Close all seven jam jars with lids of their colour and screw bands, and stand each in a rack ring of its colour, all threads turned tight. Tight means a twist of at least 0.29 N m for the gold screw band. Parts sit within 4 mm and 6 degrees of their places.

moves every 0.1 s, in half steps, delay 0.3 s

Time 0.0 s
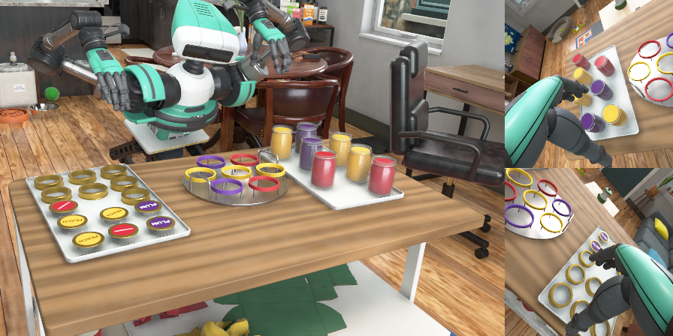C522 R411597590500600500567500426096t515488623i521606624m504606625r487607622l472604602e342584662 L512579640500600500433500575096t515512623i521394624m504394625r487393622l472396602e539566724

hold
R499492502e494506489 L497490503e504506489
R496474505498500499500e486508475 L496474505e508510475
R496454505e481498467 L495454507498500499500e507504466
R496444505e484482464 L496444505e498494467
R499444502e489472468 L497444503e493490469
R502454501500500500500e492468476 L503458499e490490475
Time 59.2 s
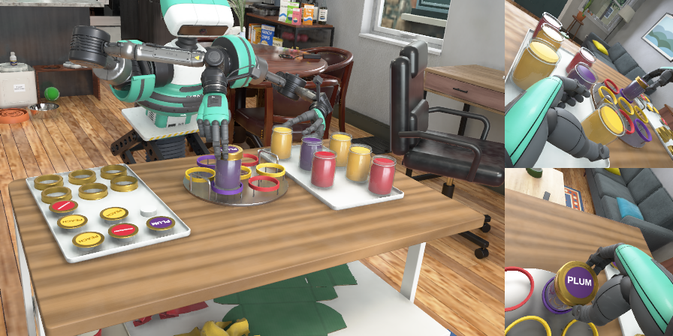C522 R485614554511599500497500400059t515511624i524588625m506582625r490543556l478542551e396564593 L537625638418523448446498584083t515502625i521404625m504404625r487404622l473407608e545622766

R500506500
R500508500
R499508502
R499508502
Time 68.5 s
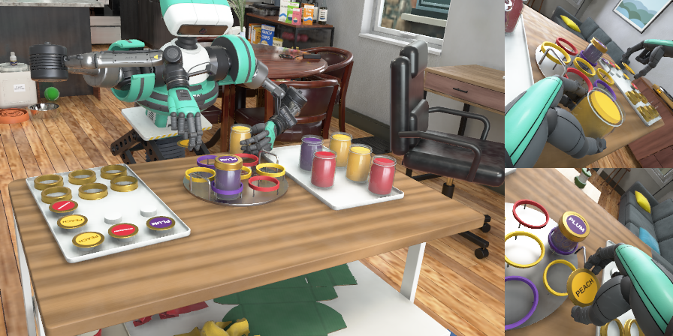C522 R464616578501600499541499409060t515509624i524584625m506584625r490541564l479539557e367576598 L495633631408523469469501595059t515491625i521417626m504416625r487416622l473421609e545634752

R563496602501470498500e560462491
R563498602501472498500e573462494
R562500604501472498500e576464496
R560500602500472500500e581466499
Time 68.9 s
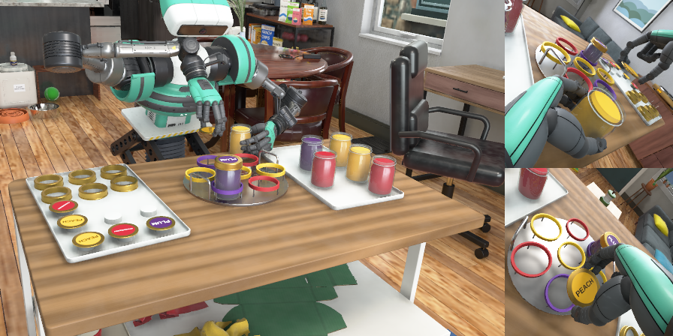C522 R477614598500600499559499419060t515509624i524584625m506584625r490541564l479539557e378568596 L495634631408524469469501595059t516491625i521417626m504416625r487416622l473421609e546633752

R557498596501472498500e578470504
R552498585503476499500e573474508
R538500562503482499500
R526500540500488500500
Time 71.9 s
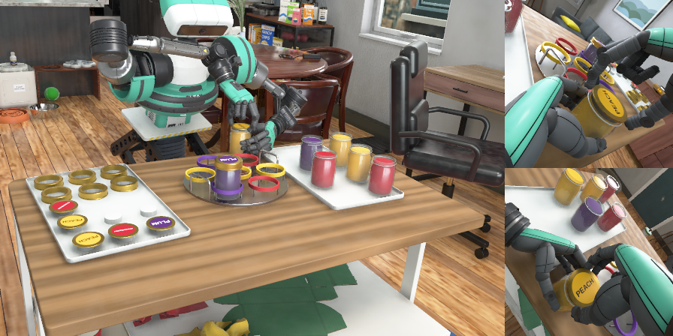C522 R496621631500600499581499442061t515508624i524584625m506584625r490541564l479539557e408559595 L495633632408524469469501595059t515491625i521417625m504416625r487416622l473422609e546634752

Rr500500502l500500502
hold
Ri500501500
hold
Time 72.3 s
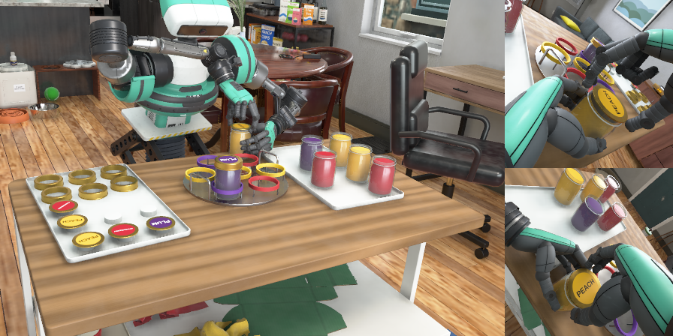C522 R496621631500600499581499442068t515505624i524588625m506589625r490541564l479539557e408559595 L495633631408524469469501595059t515491625i521417625m504416625r487416622l472421609e546633752

hold
R500492500
R497486498t500497500i500503500m500503500
R484480485t500496500i500504500e468494501
R467480470502498501500t500497500
R447482450500496500500
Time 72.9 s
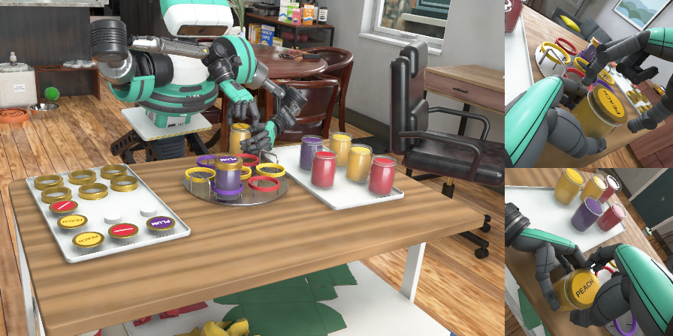C522 R496620631500600499581499442072t515503624i524590626m506591625r490541566l478539559e408559595 L495633631408524469469501595059t515491625i521417625m504416625r487416622l472421609e546633752

R429490433500494500500
R417496421500492500500
R414500419500492500500e362568516
R412500418500492500500e368572532
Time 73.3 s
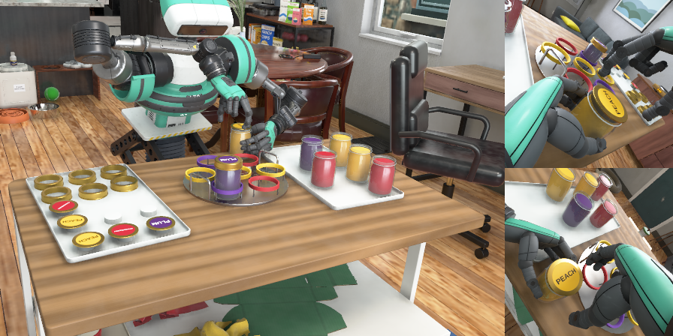C522 R488617624500600499582499443078t515500624i524594626m506593625r490541566l478539559e397561594 L495633632408524469469501595059t515491625i521417625m504416625r487416622l472421609e546633752

R412500418500492500500e378572546
R411500417499492502500e393576553
R412502418499492502500
R412508418499492502500
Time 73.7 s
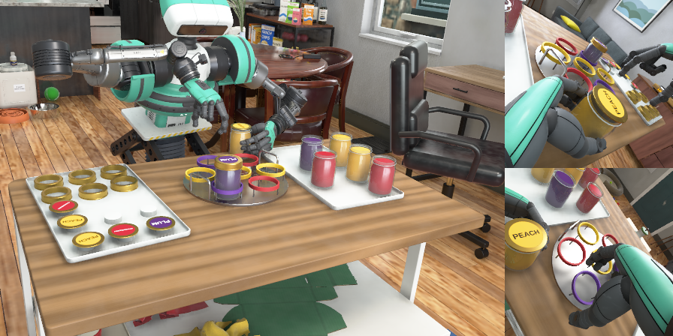C522 R471617607501600499586499448078t515500624i524594626m506593625r490541566l478539559e370574597 L495633631408524469469501595059t515491625i521417625m504416625r487416622l472421609e546633752

R414518419500492500500
R416528420500492500500
R417536421499492502500 Lt501459490i500522496l499500500
R418542424499490502500
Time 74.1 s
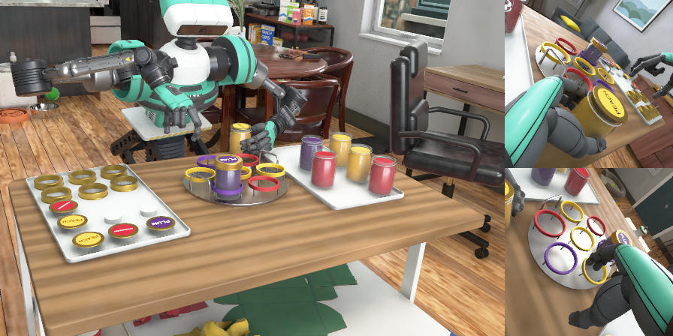C522 R453618591502600499588498453078t515500624i524594626m506593625r490541566l478539559e351590608 L495633631408524469469501595059t515491625i521417625m504416625r487416622l472421609e546633752

R420544425499490502500e476534542
R424542430499492502500e486528529
R432536435500494500500e493522519
R449528453500496500500
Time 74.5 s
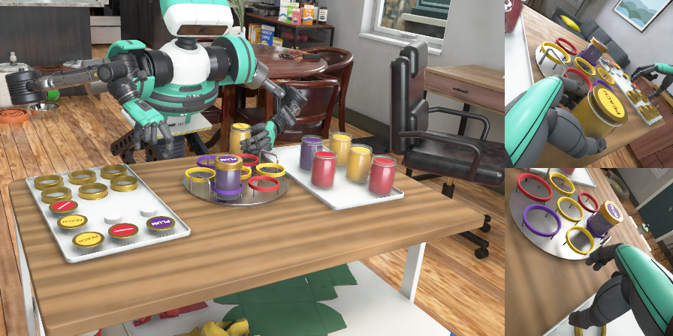C522 R436625575502600500591498459078t515500624i524594626m506593625r490541566l478539559e342599620 L495633631408524469469501595059t515491625i522417625m504416625r487416622l473421609e546633752

R467518470499496502500
R485508486499498502500 L502502501
hold
hold
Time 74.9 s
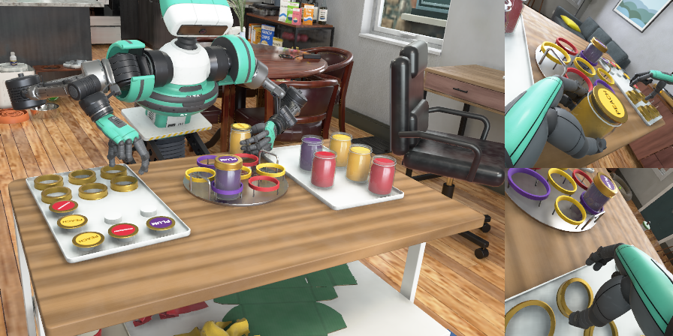C522 R424632564503600500593497462078t515500624i524594626m506593625r490541566l478539559e339604625 L495633631408524469469501595059t515491625i522417625m504416625r487416622l473421609e546633752

hold
R502506501
R500514500
R500524500
R501530498
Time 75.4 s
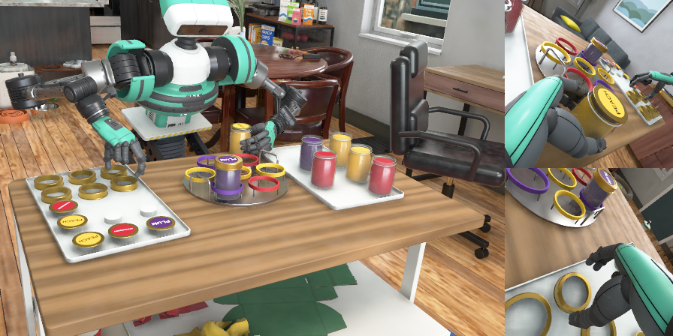C522 R422633562502600500593498463078t515500624i524594626m506593625r490541566l478539559e339604625 L495633631408524469469501595059t515491625i522417625m504416625r487416622l473421609e546633752

R502532501
R500528500
R500520500
R500510500
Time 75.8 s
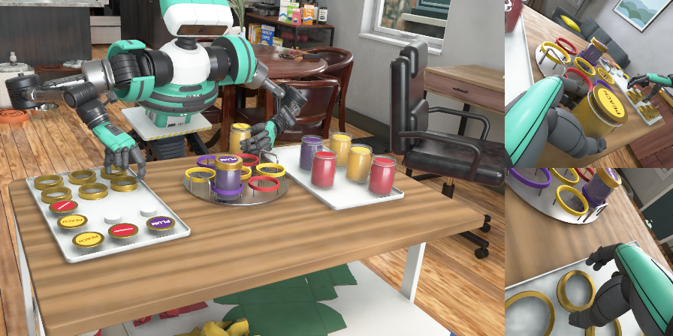C522 R422637562502600500593498463078t515500624i524594626m506593625r490541566l478539559e339604626 L495633631408524469469501595059t515491625i522417625m504416625r487416622l473421609e546633752

R500504500
hold
hold
Rt500503500i500498500m500497500
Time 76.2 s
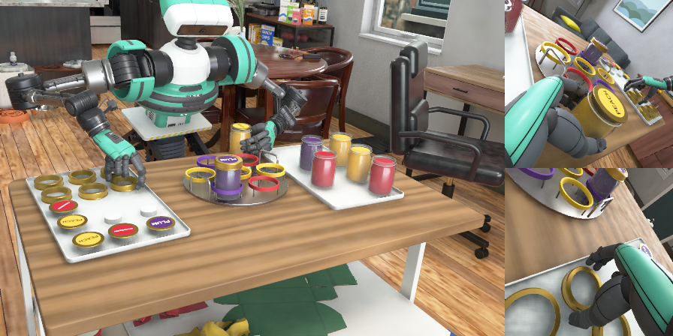C522 R422642562502600500593498463078t515500624i524594626m506593625r490541566l478539559e339604626 L495633631408524469469501595059t515491625i522417625m504416625r487416622l473421609e546633752

Rt500508500i500492500m500491500
Rt500501500i499500500m500499500
Rt500506500i500498500m500497500r500500499
Rt500510500i500496500m500496500r500500497l501500498
Rt500514500i500492500m500493500
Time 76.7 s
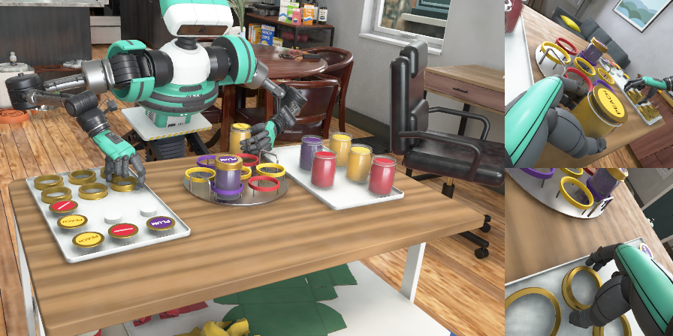C522 R422642562502600500593498463072t515503624i524591626m506590625r490541566l478539559e339604626 L495633631408524469469501595059t515491625i522417625m504416625r487416622l473421609e546633752

Rr500500497l501501497
Rt501513499i499493500m500492499r500500497
Rl501500498
Rr500500497l500500498
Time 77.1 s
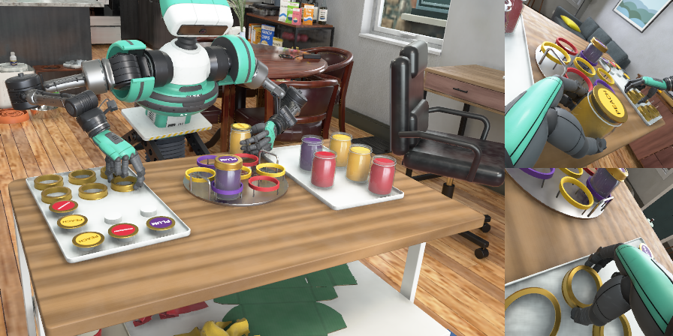C522 R422642562502600499593498463066t515507625i524589625m506588625r490541563l479539557e339604626 L495633631408524469469501595059t515491625i522417625m504416625r487416622l473421609e546633752

Rl500500498
hold
R502496501r500501497l500501498
R502488501
R507476507500492500500
R520464517500478500500r500501499l500501499
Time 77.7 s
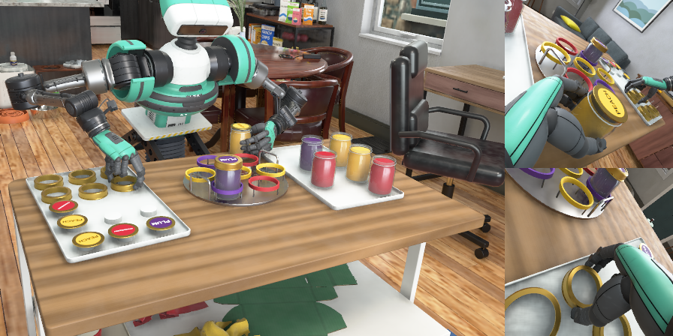C522 R422642562502600499593498463065t515507624i524588625m506587625r490541559l479540554e339604626 L495633631408524469469501595059t515491625i522417625m504416625r487416622l473421609e546633752

R538456534500458500500
R558452551500438500500
R572452565502422501500
R581454573502410501500
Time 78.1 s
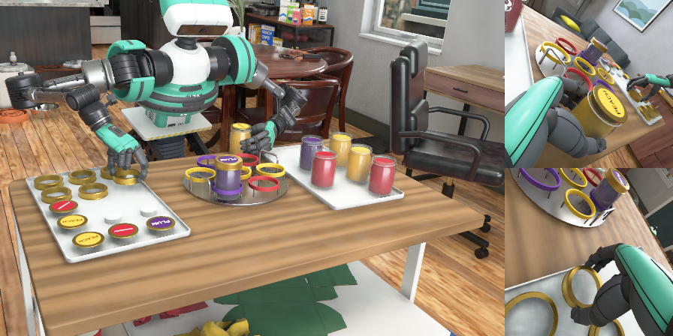C522 R425637565502600499596498472065t515507624i524588625m506587625r490542557l478541552e339603625 L495633631408524469469501595059t515491625i522417625m504416625r487416622l473421609e546633752

R585454578502404501500
R587454579500404500500
R587454579501404498500e594422427 Le498502503
R587454579503404499500e608416434
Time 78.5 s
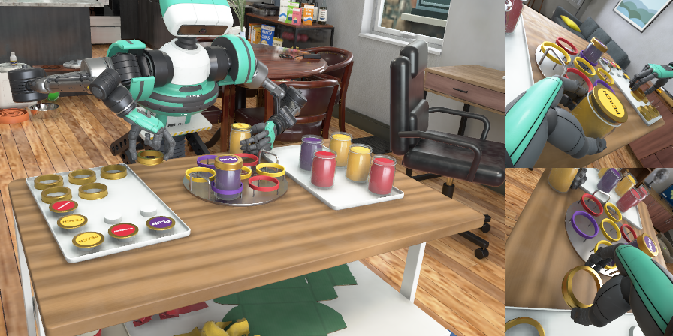C522 R439627578502600500596499527065t515507624i524588625m506587625r490542557l478542552e346596614 L495633631408524469469501595059t515491625i522417625m504416625r487416622l473421609e546633752

R585454578502406501500e624418444
R588462582500406500500
R588472582500406500500
R589482583501404498500e657462477
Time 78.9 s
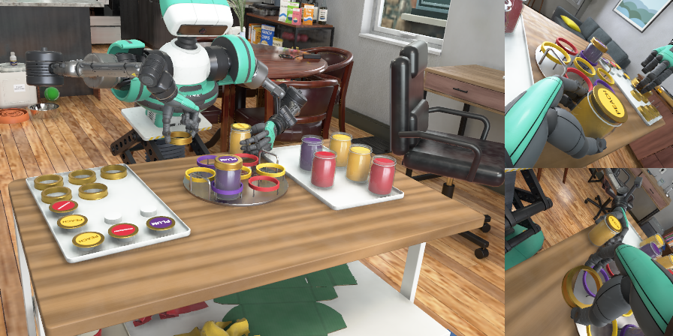C522 R456617594501600501558498582065t515507624i524588625m506587625r490542557l478542552e364580599 L495633631408524469469501595059t515491625i522417625m504416625r487416622l473421609e546633752

R591490584503404499500e665468494
R594496586501406498500e671476511
R591500584500410500500e665488527
R583498579500414500500e651494542 Le502494501
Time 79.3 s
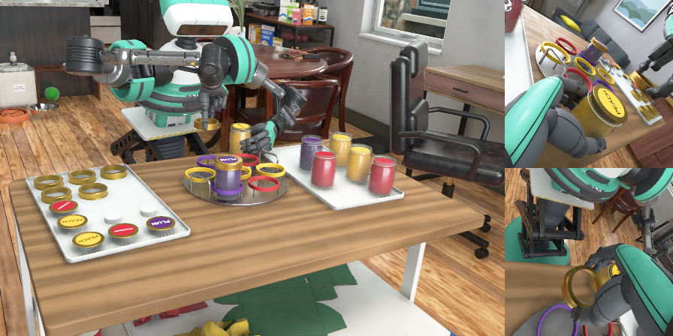C522 R474612610501600502494499600065t515507624i524588625m506587625r490542557l478542552e393569591 L495633631408524469469501595059t515491625i522417625m504416625r487416622l473421609e546633752

R565500565500430500500e623500545
R548502544499450497500e581500537 Lt502458489l498501500
R527500524499472497500
R510500511
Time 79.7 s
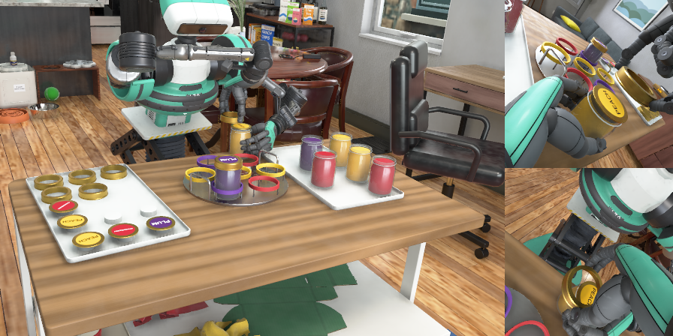C522 R491612627499600502437498578065t515507624i524588625m506587625r490542557l478542552e426566596 L495634632408524469469501595059t515491625i522417625m504416625r487416622l473421609e546633752

R503500502500498500500
R501500498
Ll498499500
Rt500515499m500492499r499501499l500500499
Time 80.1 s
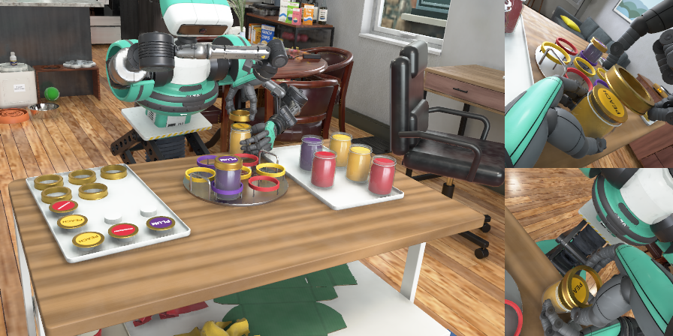C522 R496612631500600502425499566065t515507624i524588625m506587625r490542557l478542552e438566601 L495633632408524469469501595059t515491625i522417625m504416625r487416622l473422609e546633752

R500504500t500516499i499492500
R503510499m500491499
R503520499
R503526499
R502528501
